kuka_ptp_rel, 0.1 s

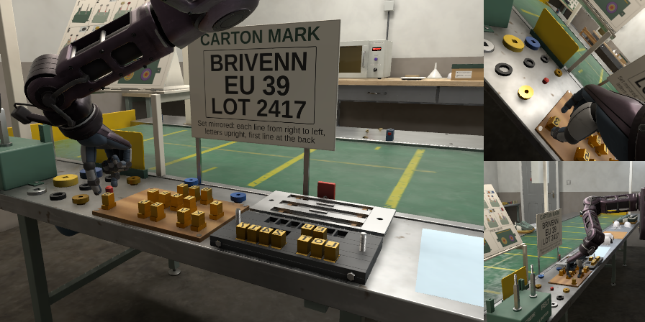R joints 88 -7 -117 106 -135 81 -62, 388 149 44, -1 -2 -100, 99 15 -1, 18, tips 13 18 105, 13 61 105, 5 36 62, -9 34 55, -18 33 50. Torso joints 618. Base. Camera -54 -371 242, 84 48 -24, 49 -87 -1

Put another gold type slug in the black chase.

PTP_REL {A1 -0.61, A2 -0.18, A3 -0.55, A4 -0.45, A5 -0.61, A6 -0.24, A7 0.22}
GRIP(16.3)
SET_thumb({thumb_x 0.0, thumb_y 2.9, thumb_z 0.0})
SET_index({index_x 0.1, index_y -2.7, index_z 0.1})
